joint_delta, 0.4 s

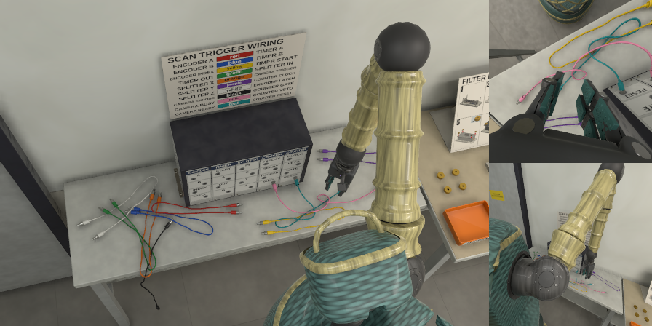R joints 144 25 -28 138 31 1 2, 403 -470 129, 1 0 -100, 94 35 1, 34. Torso joints 787. Base. Camera 11 339 1729, 36 -34 -87, -65 -76 3

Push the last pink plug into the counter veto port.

R528575373456571473579500 B500500500
